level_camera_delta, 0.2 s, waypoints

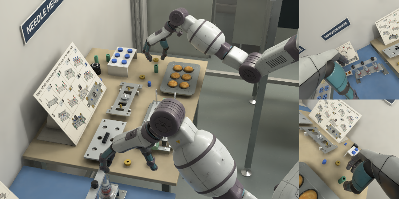R 4 1254 1857, 0 100 0, -100 0 0, 42, tips 21 27 153, 34 89 154, 9 90 154. L -85 989 876, 0 100 0, 100 0 -7, 119, tips 21 14 152, 30 -130 154, 6 -130 154. Base. Camera 1349, -2 64 77, 100 3 0

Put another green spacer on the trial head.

R500518500501517500501t500500500i500500500m500500500 L500500500 B500500500
